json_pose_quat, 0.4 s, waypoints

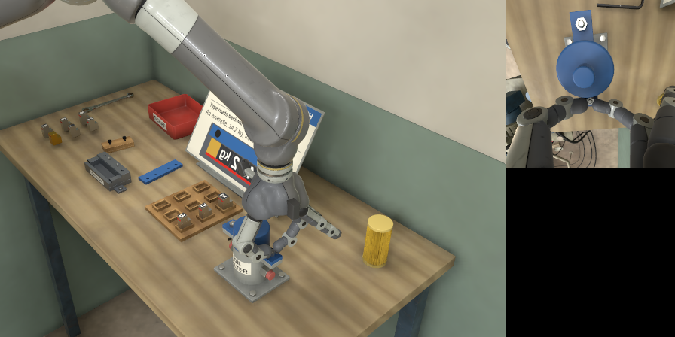R 551 -443 101, 0 0 -100, 99 -17 0, 6, tips 0 -16 158, 30 124 158, 0 13 160, -30 123 158. Base. Camera -11 -1001 818, 56 61 -56, 74 -68 0
{"arm": {"position": [0.551, -0.443, 0.101], "rotation": [0.001, -0.766, -0.643, 0.002], "gripper": 0.006, "thumb": [0.000, -0.016, 0.158], "index": [0.030, 0.124, 0.158], "middle": [0.000, 0.013, 0.160], "ring": [-0.030, 0.123, 0.158]}, "base": [0.000, 0.000, 0.000]}

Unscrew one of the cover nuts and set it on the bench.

{"arm": {"position": [0.552, -0.442, 0.101], "rotation": [0.000, -0.471, -0.882, 0.002], "gripper": 0.000, "thumb": [0.000, -0.014, 0.157], "index": [0.030, 0.117, 0.163], "middle": [0.000, 0.009, 0.158], "ring": [-0.030, 0.117, 0.164]}}
